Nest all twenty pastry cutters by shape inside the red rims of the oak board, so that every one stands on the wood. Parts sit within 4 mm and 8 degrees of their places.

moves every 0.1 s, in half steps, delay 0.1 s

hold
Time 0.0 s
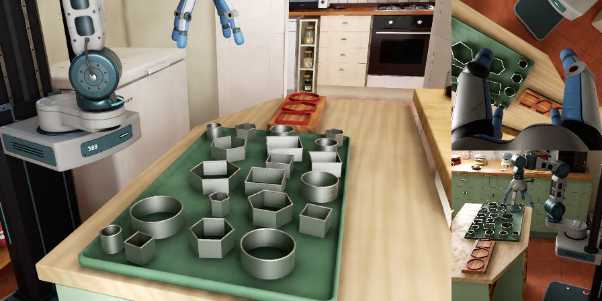C522 R489529508500600500556500583160t500407658i593500658m500593658r407500658e419481498

Ri503500499r497500499
Ri511500495r489500495
Ri518500490r482500490
Ri521500487r479500487
hold
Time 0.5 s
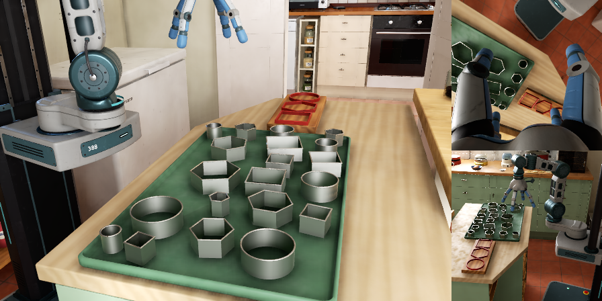C522 R489529508500600500556500583160t500407658i609500649m500593658r391500649e419481498

Ri512500491r488500491
Ri509500493r491500493
Ri507500494r493500494
Rt500501500m500499500
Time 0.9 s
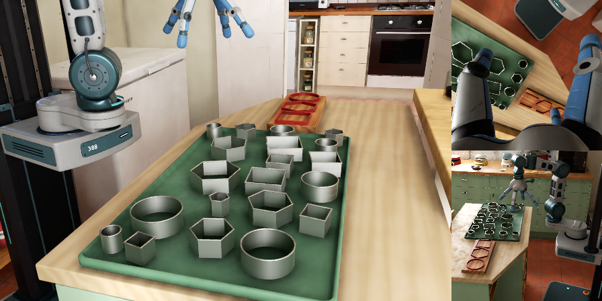C522 R489529508500600500556500583160t500407658i623500639m500593658r377500639e419481498

R495508488500504500500t500512500m500488500
R485520469500512500500
R471536445500520500500t500511499m500489499
R461548426500528500500t500511499m500490499
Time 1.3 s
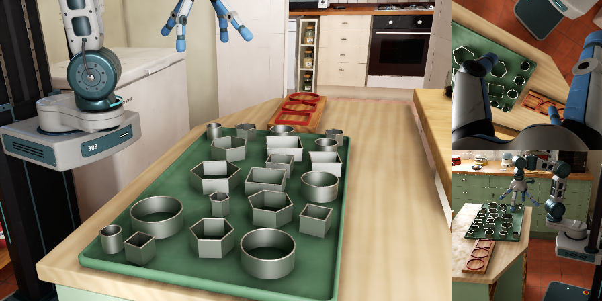C522 R486534502500600500562500578143t500419658i624500638m500581658r376500638e415481496

R456556413500532500500t500512500m500489500
R453558408500534500500t500512500m500488500
R453560408500534500500t500513500m500488500
R453560410500534500500t500512500m500488500
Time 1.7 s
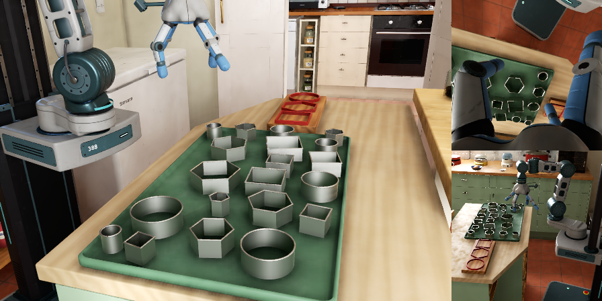C522 R476546483500600500579500561114t500435657i624500638m500568658r376500638e405482494

R453560408498534500500t500512500m500488500
R453560408498534500500t500512500m500488500
R456556414498532500500t500512500m500488500
R461548426498528500500t500512500m500488500
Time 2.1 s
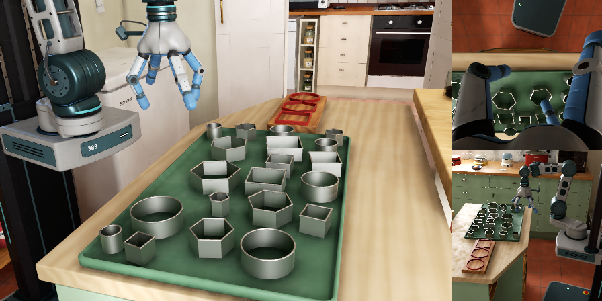C522 R467559463500600501592500539084t500451657i624500638m500554658r376500638e401482492

R471536445498522500500t500512500m500488500
R481526462500516500500t500512500m500488500
R489514477t500512500m500488500
R496506491498502501500t500505500m500487500
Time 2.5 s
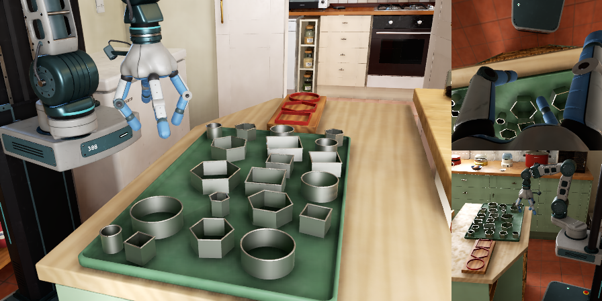C522 R462565454500600501596499528054t500466658i624500638m500539658r376500638e402481490

Rt500504500m500494500
Rm500494500
Rt500504499i499500501m500496498r501500501
R500498500t500501500i499500500m500498500
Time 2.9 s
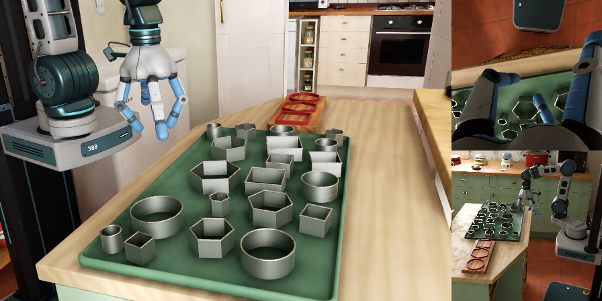C522 R462565454500600500596500528042t500470657i624500638m500531657r376500638e402481490

R500488500r501500500e499488498
R500470500i501500499r500500499e499470498
R498456500r499500499e498458500
R500452500e500456502
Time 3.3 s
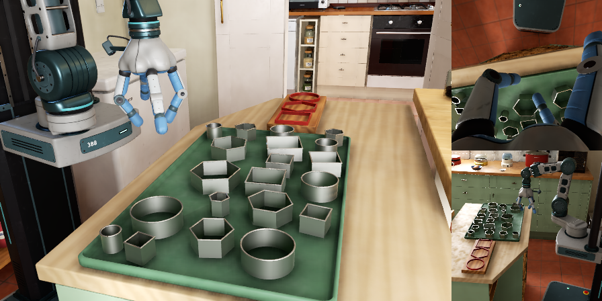C522 R462560454500600500596500528041t500470657i624500638m500530658r376500638e402476490

R500454500e500458500
R500464500e502458499
R500482500e502474499
hold
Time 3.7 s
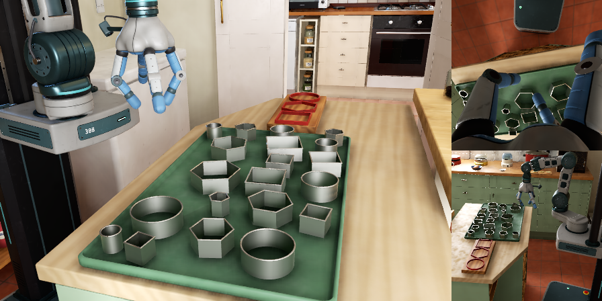C522 R462552454500600500596500528041t500470657i625500637m500530658r376500638e402468490

hold
hold
hold
hold
B503500500
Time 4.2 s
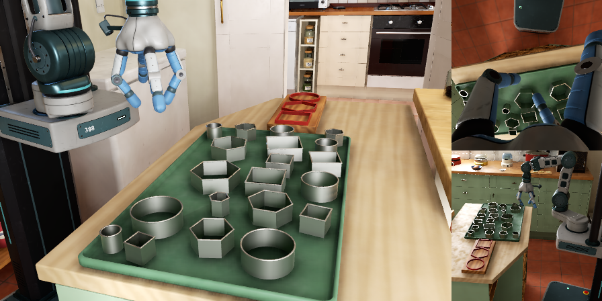C522 R462552454500600500596500528041t500470657i625500637m500530658r376500638e402468490

B514500500
B529500500
B541500500
B544500500
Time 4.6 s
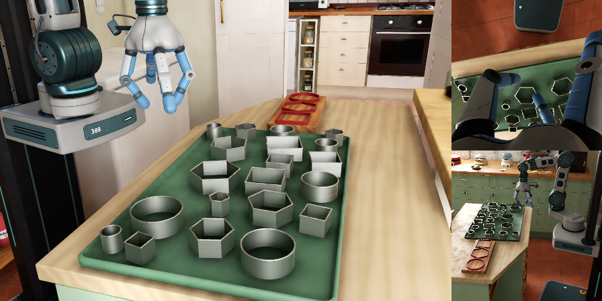C522 R471552448500600500596500528041t500470657i625500637m500530658r376500638e411468483

B538500501
B526500501
hold
hold
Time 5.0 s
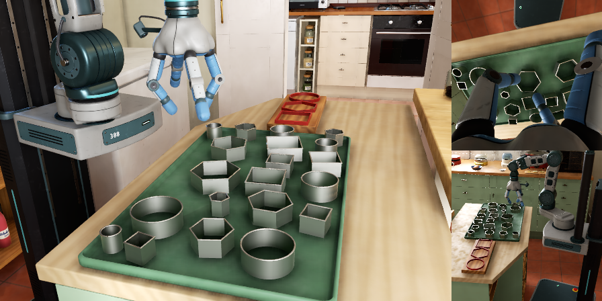C522 R482553441499600500596501528041t500470657i625500637m500530658r376500638e421468477

hold
hold
hold
B500500507
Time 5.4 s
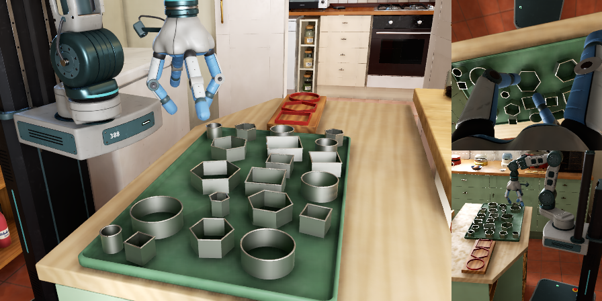C522 R481552442500600500596500528041t500470657i625500637m500530658r376500638e421468477

B502500523
R502500500 B503500541
B503500550
B503500547
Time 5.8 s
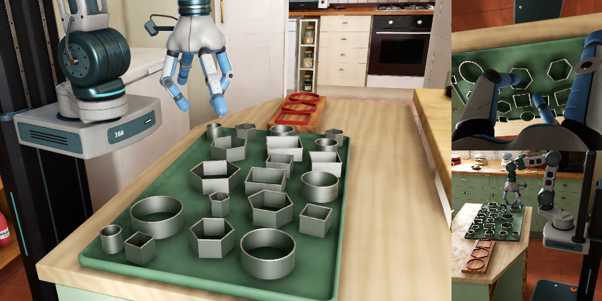C522 R490552450500600500592500538041t500470657i625500637m500530658r376500638e426468479

B503500534
R500500500 B502500517
B507500512
R498500500 B517500523
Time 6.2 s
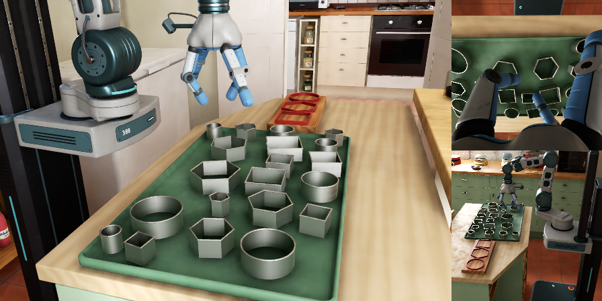C522 R496552457500600499589500545041t500470657i625500637m500530658r376500638e431468481

B525501536
B524501537
B515500522
hold
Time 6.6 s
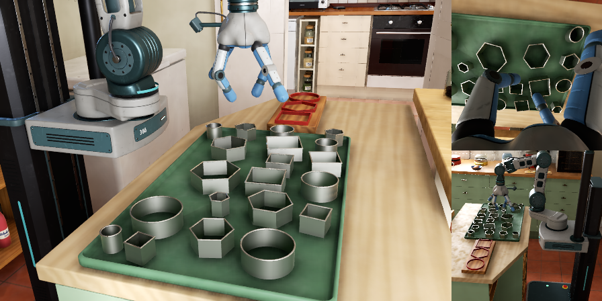C522 R511553463499600499585501553041t500470657i625500637m500530658r376500638e443468481

hold
hold
hold
hold
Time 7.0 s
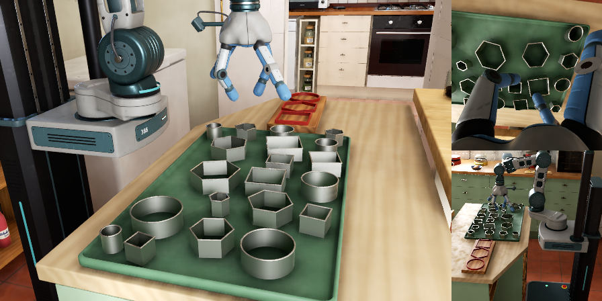C522 R510552463500600500585500553041t500470657i625500637m500530658r376500638e443468481

hold
hold
R499502496
R489506479500496500500
R476512455500492500500
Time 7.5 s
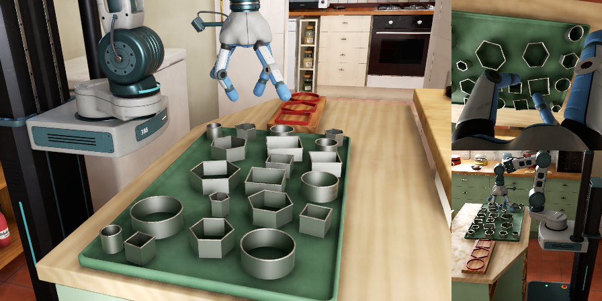C522 R510553462500600500585500553041t500470657i625500637m500530658r376500638e442468480

R462520429500488500500
R453528410500486500500
R448530398500484500500
R444530395498484500500
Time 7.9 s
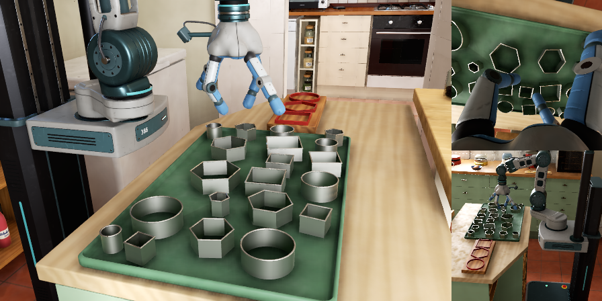C522 R501558446500600500579500561041t500470657i625500637m500530658r376500638e441468475

R444530395498484500500
R446532395498484500500
R447532394498482500500
R447530394498482500500
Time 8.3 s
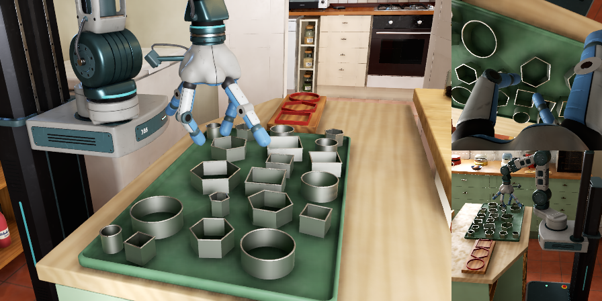C522 R490564424500600500571500571041t500470657i625500637m500530658r376500638e441468465

R444530395498484501500
R447530394498484501500
R447532394498484500500
R446530395498484500500
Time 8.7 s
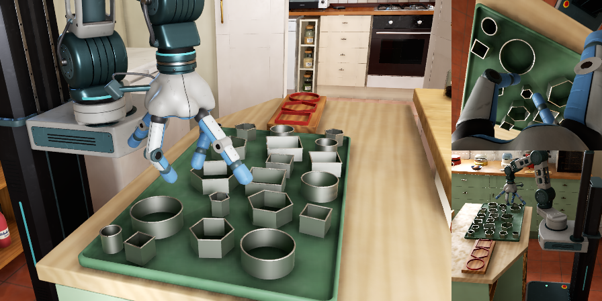C522 R478571401499600501561500579041t500470657i625500637m500530658r376500638e441472450

R452526405498486500500
R461522420498488500500
R472518441498490500500
R481512460
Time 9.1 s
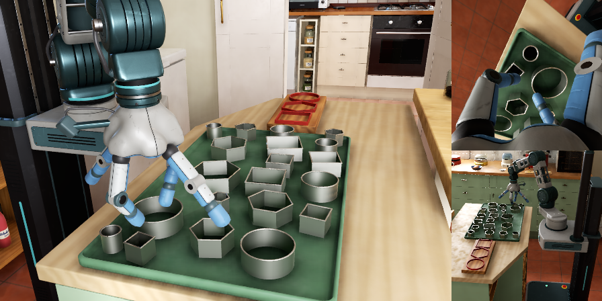C522 R468577382500600501553499585041t500470657i625500637m500530658r376500638e440477438

R491506479498498501500
R496502491498498501500
R501500496
R502498499498500500500
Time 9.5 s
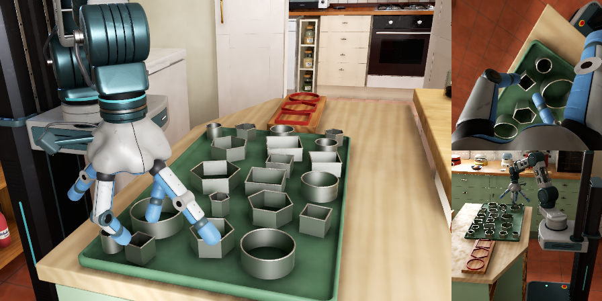C522 R466578378499600500551500586041t500470657i625500637m500530658r376500638e440478436

hold
hold
hold
hold
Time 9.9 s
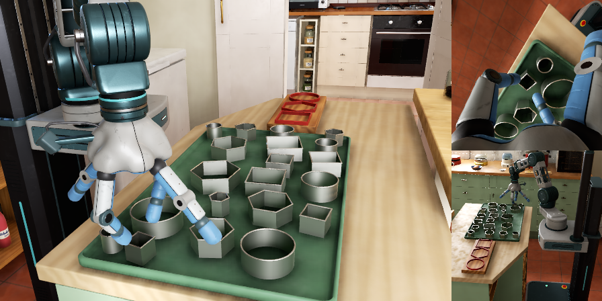C522 R467578378500600499551501586041t500470657i625500637m500530658r376500638e440478436

R498516501
R497532503502500499500
R498532501
R498524500
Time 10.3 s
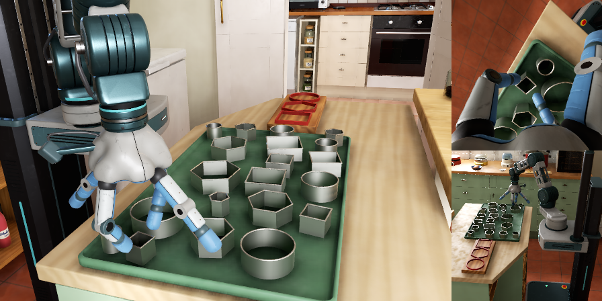C522 R466583378500600501551499586041t500470657i625500637m500530658r376500638e441480434

hold
hold
R500500500
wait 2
Rt500505500m500495500
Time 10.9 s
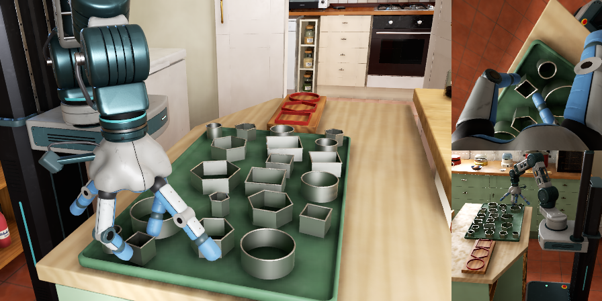C522 R466584378500600501551499586041t500470657i625500637m500530658r376500638e441480434

hold
Rt500505500m500494500
Rt500505500m500494500
Rt500505500m500494500
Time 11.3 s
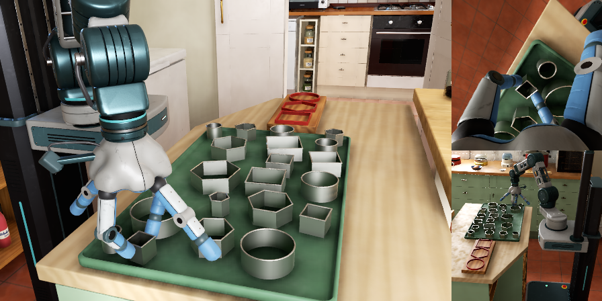C522 R466584378500600501551499586031t500476658i625500637m500525658r376500638e441480434

Rt500503499i499500501m500495498r501500501
Rt500505497i494500505m500491495r505500505
Rt500508495i493500506m500487493r507500506
R500490500i493500506r507500506
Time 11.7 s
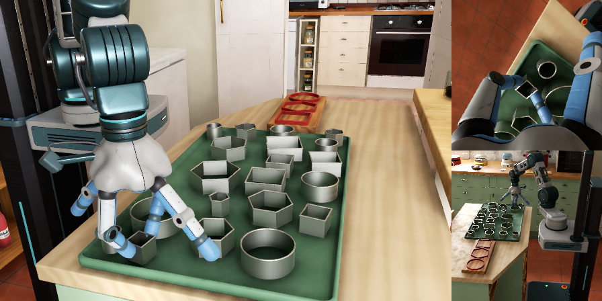C522 R466584378500600501551499586028t500477657i620500641m500524657r379500641e441480434

R500470500t500509496i493500505m500487494r507500505
R501450502t500508497i493500505r507500505
R506440510i493500505r507500505
R515444529i493500505r507500505
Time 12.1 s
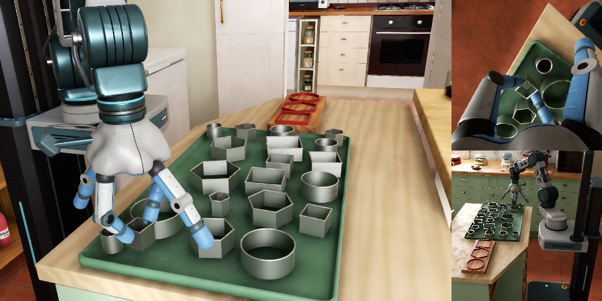C522 R466575379500600500551500586028t500477657i612500647m500524657r388500648e439477438

R530456553500498500500i493500505r507500505
R544472579500496500500i493500504r507500504
R555488599500496500500i493500504r505500503
R563498611502494500500
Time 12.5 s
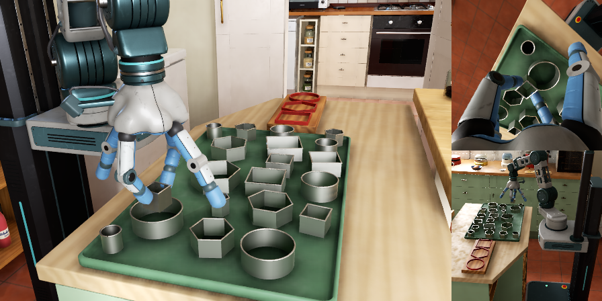C522 R475569395501600499549500587028t500477657i604500653m500524657r396500653e440472450

R564502613502494500500i495500503r504500502
R564502615502494500500
R564500615e507492547
R564500615502496500500i499500500r502500501
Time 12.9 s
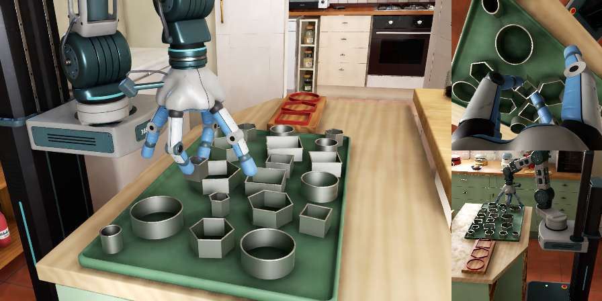C522 R489569419500600499546500589028t500477657i599500655m500524657r399500655e442469462

R562500613502494500500
R564500613502494500500r502500501
R566500614502494500500i499500500
R564500615500494500500
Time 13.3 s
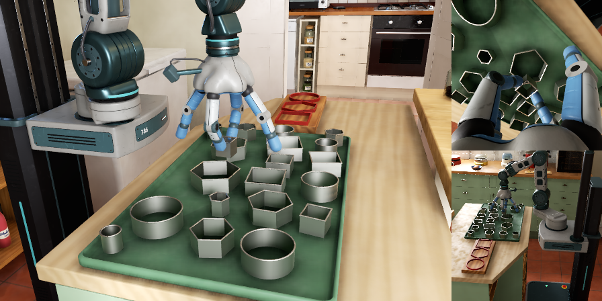C522 R502569443500600500542500591028t500477657i598500655m500524657r401500655e445468471

R564500615500494500500
R564500615502494500500
R564500613
R564500613502496499500
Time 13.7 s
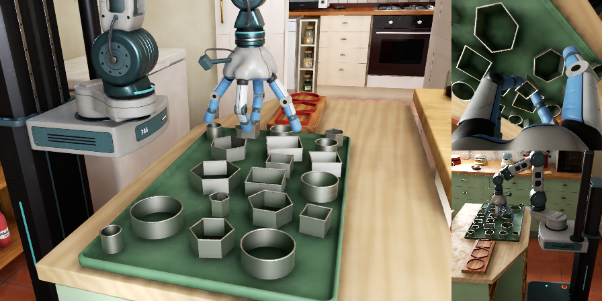C522 R516569468500600499539501592028t500477657i598500656m500524657r401500656e454468477

R564500615500494498500
R564502613500494500500
R564502613500494500500
R564500613502494500500
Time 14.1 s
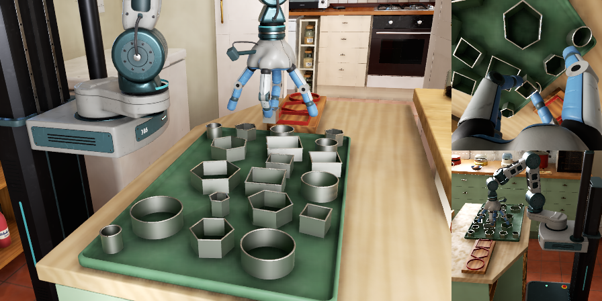C522 R529569492499600499536501593028t500477657i598500656m500524657r401500656e467469486

R564500615502494499500
R560502606500496498500
R553502594500496498500
R541502574
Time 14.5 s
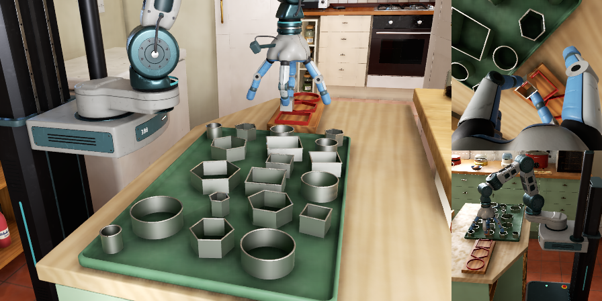C522 R542569515499600499532501595028t500477657i598500656m500524657r401500656e480472498

R528506551500498498500
R517506529500498498500
R509504515
R504502507
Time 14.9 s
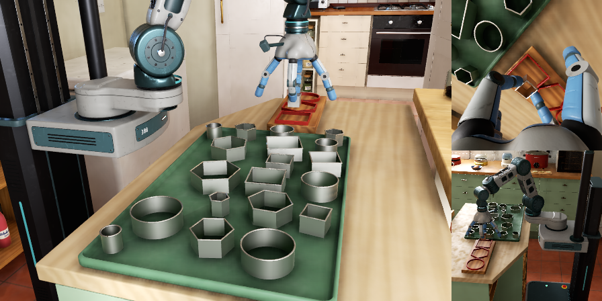C522 R546571523500600499531501595028t500477657i598500656m500524657r401500656e485473503

hold
hold
hold
hold
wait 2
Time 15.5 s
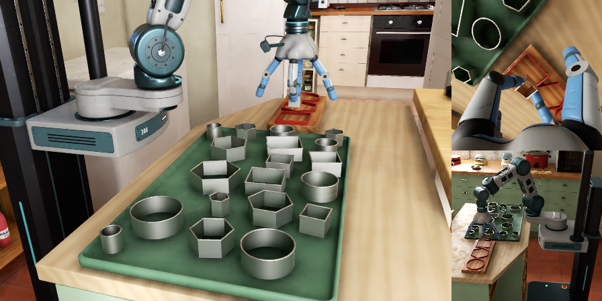C522 R547571523500600500531500595028t500477657i598500656m500524657r401500656e485473503

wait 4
R496510499501500502500
R495522497
R497534495
R499540498
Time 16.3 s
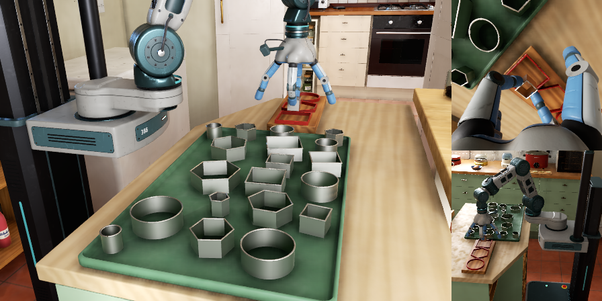C522 R546575522499600500531500595028t500477657i598500656m500524657r401500656e487474503

R498534500
R500522500
R500510500
hold
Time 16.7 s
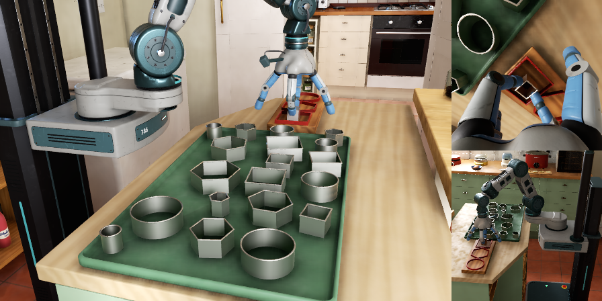C522 R546580522499600500531500595028t500477657i598500656m500524657r401500656e489475503

hold
Rt500506498m500490496r501500500
Rt500502499m500497499
Rt500499500m500501500r499500500
Rt500497500m500503500r499500500
Rt500495500m500505500
hold
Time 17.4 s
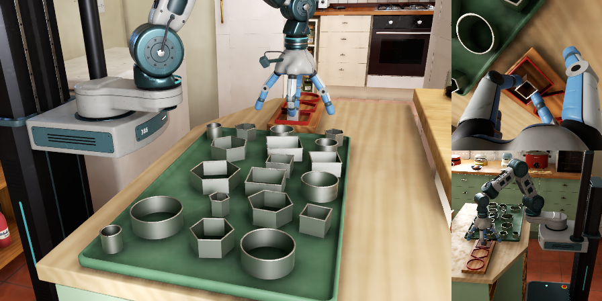C522 R546580522499600500531500595033t500474657i598500656m500526657r401500656e489475503

Ri509500496r492500495
Ri515500492r486500492
R500496500t500499500i515500491r485500491
R500482500i516500488r486500490
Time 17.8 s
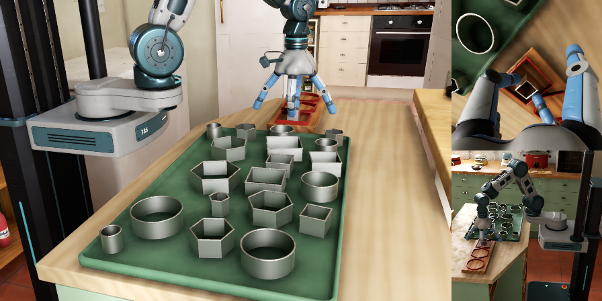C522 R546580522499600500531500595040t500471657i608500651m500530658r391500650e489475503

R499466498i512500491
R492464482i509500493r494500495
R481470460i505500496r494500495
R468484430500500498500
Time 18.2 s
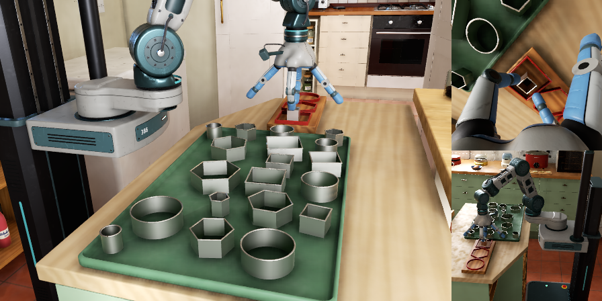C522 R545574520499600500531500595041t500470657i622500640m500530658r380500642e484473500

R458494407i501500499
R453498393499500498500i501500499r498500498
R450500388
R448500388498500500500
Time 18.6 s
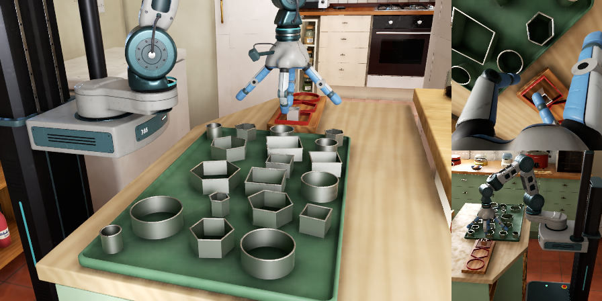C522 R536573500502600500531499595041t500470657i624500639m500530658r377500639e472470489

R449500386498500500500
R450500386
R450498386498500500500
R449498386499500498500
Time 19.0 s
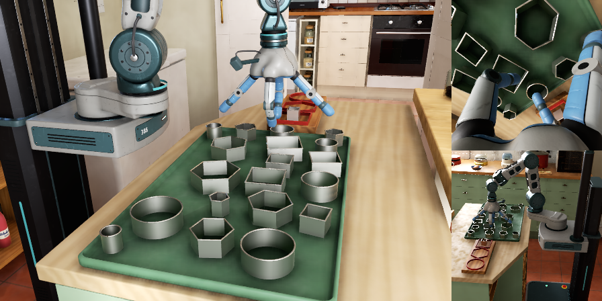C522 R525573476502600500530500595041t500470657i624500638m500530658r376500638e461469479

R449500386
R448500388498500500500
R450500388498500500500
R450498386499500498500
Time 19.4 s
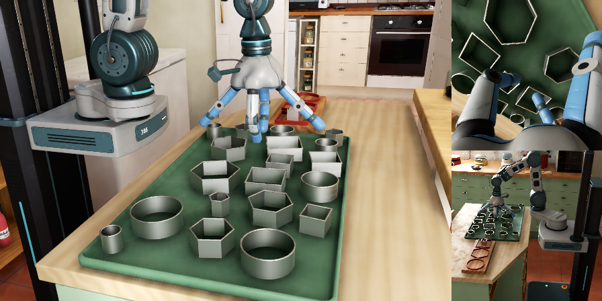C522 R514572452504600499530500595041t500470657i624500638m500530658r376500638e453469471

R449498386499500498500
R449500386e475506452
R450502388498500500500
R453504399497500497500
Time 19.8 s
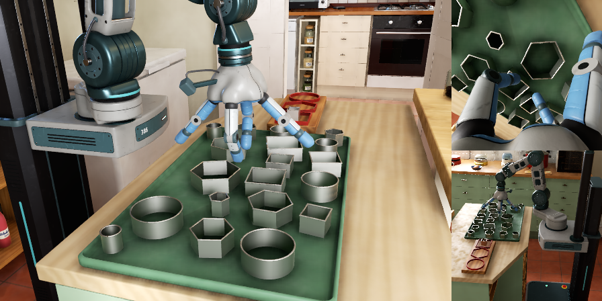C522 R503572427505600499530500596041t500470657i624500638m500530658r376500638e449470461

R462508416
R472516439
R482520458
R491518477
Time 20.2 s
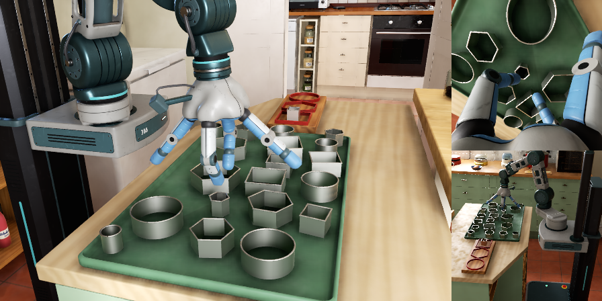C522 R496575411506600498529500596041t500470657i624500638m500530658r376500638e448472454

R497512489
R499506496
hold
hold
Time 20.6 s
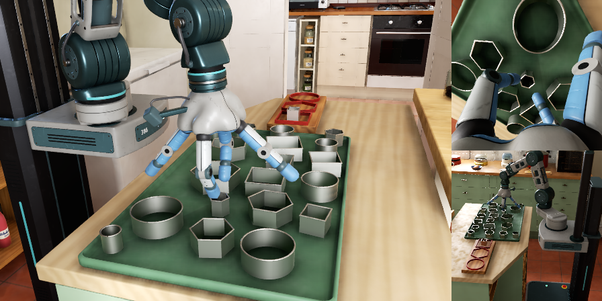C522 R495577408506600498530500596041t500470657i624500638m500530658r376500638e448472453

hold
R500518502
R500534502
R500534502
R500524500
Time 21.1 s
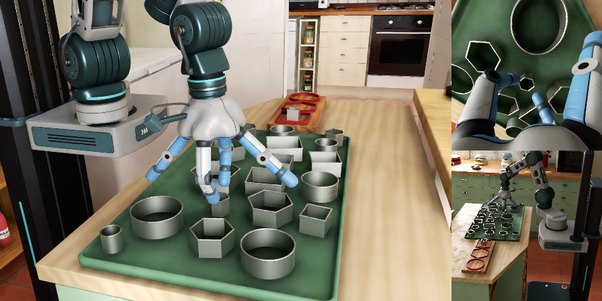C522 R495582409506600498530500596041t500470657i624500638m500530658r376500638e450473451

R498512500
R498504500
hold
hold
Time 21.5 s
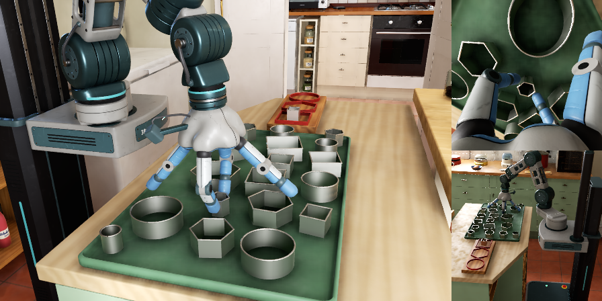C522 R495584409506600498530500596041t500470657i624500638m500530658r376500638e451474450

hold
Rt500505500m500495500
hold
Rt500505500m500495500
Rt500505500m500495500
